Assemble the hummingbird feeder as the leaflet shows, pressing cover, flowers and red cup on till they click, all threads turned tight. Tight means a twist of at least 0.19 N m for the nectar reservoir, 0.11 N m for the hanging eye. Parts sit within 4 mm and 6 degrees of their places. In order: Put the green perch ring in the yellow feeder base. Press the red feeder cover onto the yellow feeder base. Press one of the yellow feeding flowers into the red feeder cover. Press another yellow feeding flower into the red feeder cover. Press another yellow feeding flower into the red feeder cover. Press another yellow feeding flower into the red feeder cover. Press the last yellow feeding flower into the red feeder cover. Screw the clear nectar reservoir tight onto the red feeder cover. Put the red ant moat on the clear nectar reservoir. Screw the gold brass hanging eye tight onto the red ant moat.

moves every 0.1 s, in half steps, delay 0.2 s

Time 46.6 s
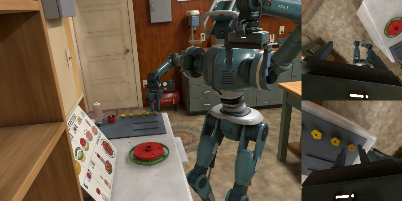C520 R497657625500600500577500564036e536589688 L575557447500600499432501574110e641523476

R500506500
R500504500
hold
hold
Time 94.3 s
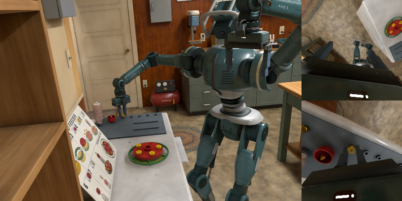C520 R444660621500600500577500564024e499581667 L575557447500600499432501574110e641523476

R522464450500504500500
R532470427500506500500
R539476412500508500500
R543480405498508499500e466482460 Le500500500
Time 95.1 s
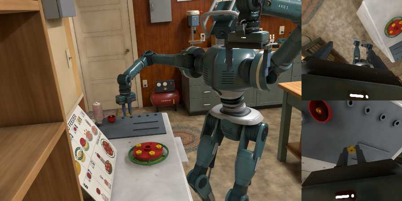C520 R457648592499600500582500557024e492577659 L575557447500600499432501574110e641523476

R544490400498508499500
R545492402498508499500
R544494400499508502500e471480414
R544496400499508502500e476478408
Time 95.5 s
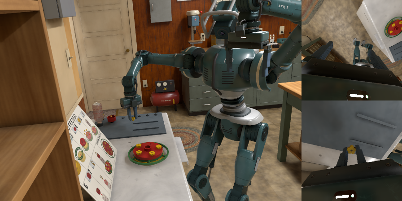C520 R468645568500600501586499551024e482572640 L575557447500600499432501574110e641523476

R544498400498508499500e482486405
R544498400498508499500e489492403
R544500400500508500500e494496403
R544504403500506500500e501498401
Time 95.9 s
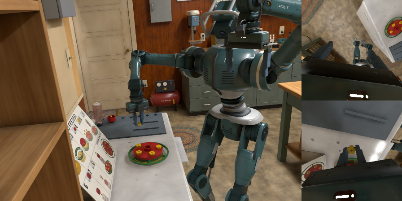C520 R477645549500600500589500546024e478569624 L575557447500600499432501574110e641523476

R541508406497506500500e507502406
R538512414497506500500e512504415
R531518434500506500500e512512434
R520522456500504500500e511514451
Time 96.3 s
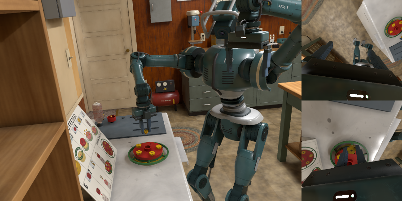C520 R486646528500600500591500542024e478569602 L575557447500600499432501574110e641523476

R508520478
R502514494
R500508500
R500504500
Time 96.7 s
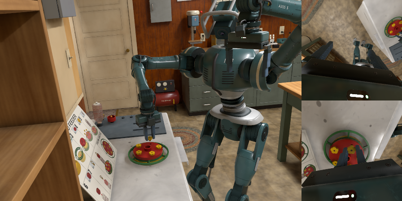C520 R490650519500600500592500539024e480571590 L575557447500600499432501574110e641523476

hold
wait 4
R500508500
R501516498
R501516498
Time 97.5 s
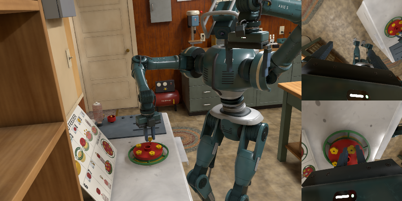C520 R490651519500600500592500539024e480572590 L575557447500600499432501574110e641523476

R500512500
R499512502
R499518502
R500522500
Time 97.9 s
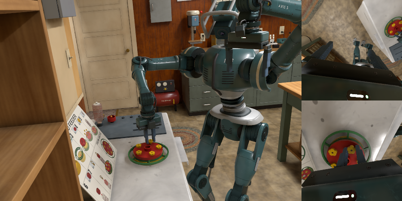C520 R490654519500600500592500539024e480573590 L575557447500600499432501574110e641523476

R500524500
R500530500
R499532502
hold
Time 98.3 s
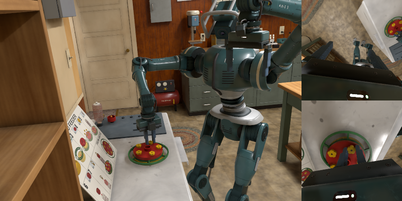C520 R490656519500600500592500539024e480575589 L575557448500600499432501574110e641523476

hold
R500526503
R502520504
R502512504
R502502504
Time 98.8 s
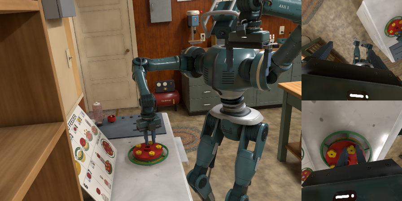C520 R490656519500600499592501539024e480575589 L575557447500600499432501574110e641523476

R502496504
R502492501
R500492500
hold
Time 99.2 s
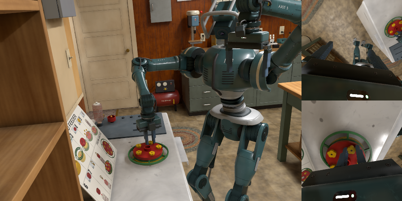C520 R490656519500600500592500539024e480575590 L575557447500600499432501574110e641523476

hold
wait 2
R500500500
R500504500
R500506500
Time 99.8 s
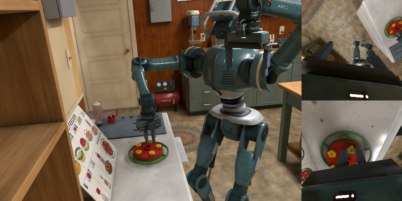C520 R490655519500600501592499539024e480574589 L575557447500600499432501574110e641523476

R500504500499500502512
hold
hold
hold
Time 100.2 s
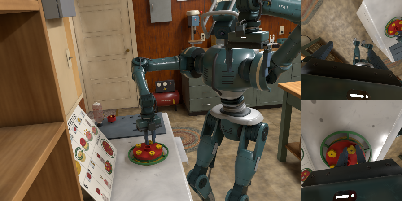C520 R490656519500600500592500539027e480575590 L575557447500600499432501574110e641523476

R500500500
R500494500
R500484500
R497468503
R493456508
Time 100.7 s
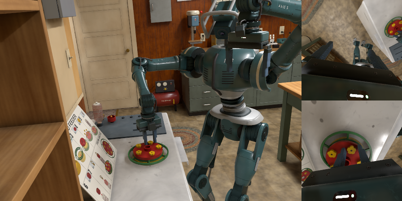C520 R490655519500600500592500539036e480574590 L575557447500600499432501574110e641523476

R479450521500498500500
R464452538500494500500
R449456553501492498500
R437460564501492498540
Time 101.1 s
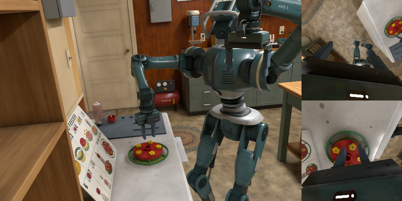C520 R488647522499600500592501540036e479570594 L575557447500600499432501574110e641523476

R430462569500492500500e494486574
R430464572500490500500e498486572
R431466573500490500500e502488568
R429468573500492500500
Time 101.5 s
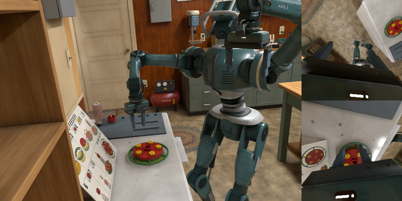C520 R474638535500600500589500545046e477567609 L575557447500600499432501574110e641523476

R427468572502492501500
R427470572502490501500
R429472573501490498500
R429474573501492498500
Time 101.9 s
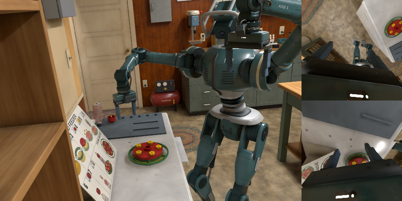C520 R459630551500600499586500552076e478566623 L575557447500600499432501574110e641523476

R429474573502492501500
R427476572502490501500
R426478573500490500500
R427480575500492500500e505498515
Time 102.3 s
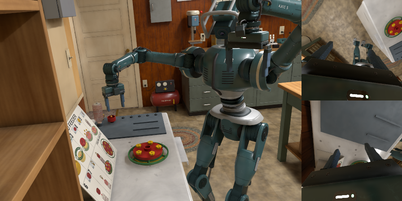C520 R441623569500600500581500558076e480567634 L575557447500600499432501574110e641523476

R427482575502492501500e503494505
R427484575502490501500e500498497
R428490570502490501500e498498487
R437496564502492501500
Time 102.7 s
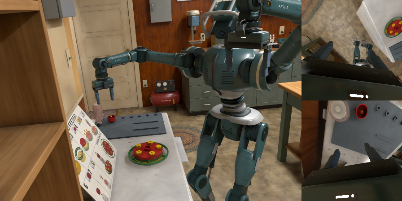C520 R427620583500600500578500563076e481566636 L575557447500600499432501574110e641523476

R451506547502494501500
R467516532
R483516514
R495514503
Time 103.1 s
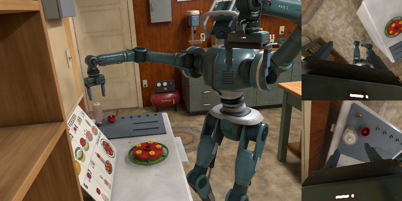C520 R413618597500600500574500568076e480567632 L575557447500600499432501574110e641523476

R500508500
R500504500500498500500
hold
hold
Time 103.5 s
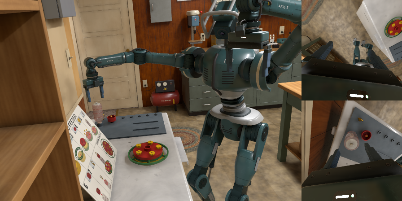C520 R411621599500600500573500568076e479568631 L575557447500600499432501574110e641523476

R500500500
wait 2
R499510502
R497522503
R497540503
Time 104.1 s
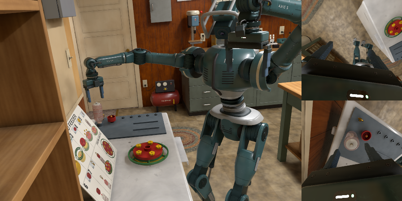C520 R411622599500600500573500569076e479568631 L575557447500600499432501574110e641523476

R499552502
R499556502
R500550500
R500532500
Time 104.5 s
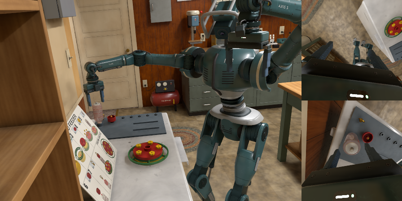C520 R411630599500600500573500569076e479571631 L575557447500600499432501574110e641523476

R500516500
R500508500
hold
hold
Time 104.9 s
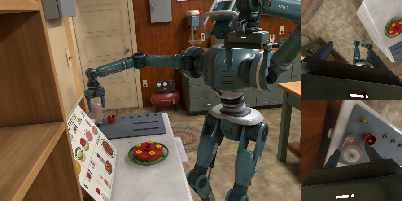C520 R411637599500600500573500569076e479575631 L575557447500600499432501574110e641523476

R500500500500500500460
R500500500500500500460
R500500500500500500460
R500500500500500500460
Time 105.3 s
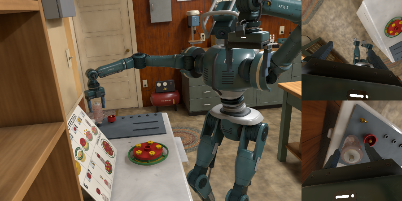C520 R411638599500600500573500569074e479575631 L575557447500600499432501574110e641523476

R500500500500500500460
R500500500500500500490
R500500500500500500490
R500500500500500500490
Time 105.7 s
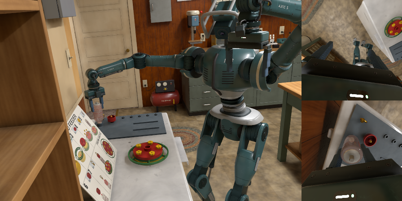C520 R411638599500600500573500569055e479575631 L575557447500600499432501574110e641523476

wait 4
R500492500
R500482500
R501464498
R505452494
R514448481500494500500
R529454464500486500500
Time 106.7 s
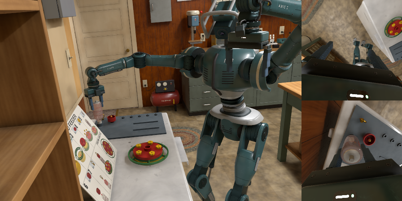C520 R411634599500600500573500569055e479573631 L575557447500600499432501574110e641523476

R547464443500478500500
R560474428500472500500
R568482419500468500500e503480500
R571484416498468499500e501482493
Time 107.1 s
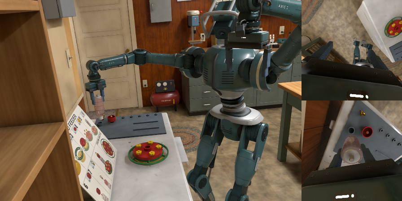C520 R419623589500600500564500577055e480569634 L575557447500600499432501574110e641523476

R570486413498468499500
R570490413501466498500
R572490414501466498500
R572490414498468499500
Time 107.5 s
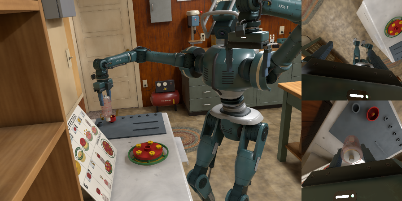C520 R434620571500600500543500590055e480565630 L575557447500600499432501574110e641523476

R570492413498468499500
R569496414500468500500e496486446
R569496414500468500500e500480445
R572496414500468500500
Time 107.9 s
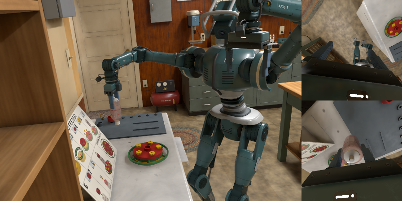C520 R448618554500600500522500598055e479564623 L575557447500600499432501574110e641523476

R572500414498468499500
R570502413498466499500
R570502413500466500500
R572506414500468500500
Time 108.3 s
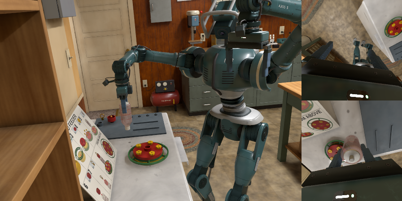C520 R465618533500600500494500600055e479561605 L575557447500600499432501574110e641523476

R568510419500470500500
R563512425498472499500e522498429
R550518440497478500500e519502445
R533524459499484502500
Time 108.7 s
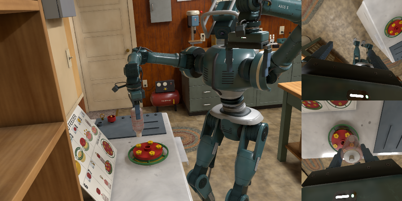C520 R479619517500600501473499596055e481561592 L575557447500600499432501574110e641523476

R516522479
R505514494
R500508500
R500504500500498500500
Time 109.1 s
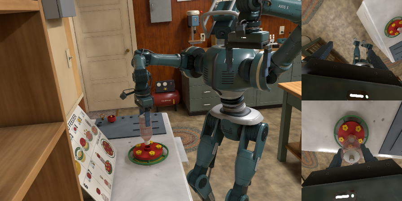C520 R487624507500600500461500592055e485563582 L575557447500600499432501574110e641523476

hold
R500500500
hold
hold
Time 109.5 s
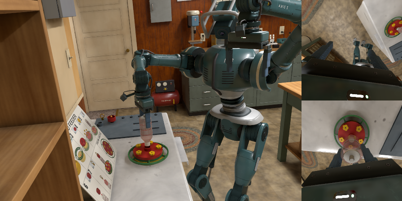C520 R487625507500600500460500592055e484563582 L575557447500600499432501574110e641523476

hold
R498506499
R498512499
R498512499
R498508499
R500508500
R500512500
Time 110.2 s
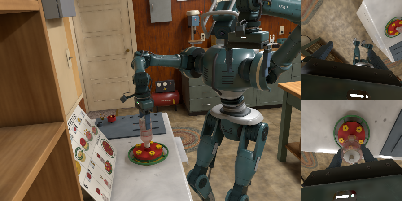C520 R486627507500600500460500592055e484565582 L575557447500600499432501574110e641523476

R500512500
R500508500500508500500
R500508500500544500500
R500508500500584500500
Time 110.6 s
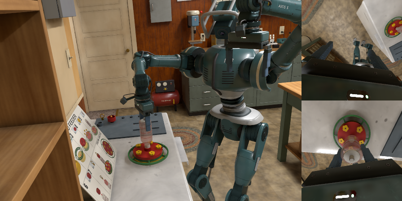C520 R487629507500600500461500592055e484565582 L575557447500600499432501574110e641523476

R500508500498602499500
R500508500497606500500e502488501
R500508500499608502500
R500508500500608500500
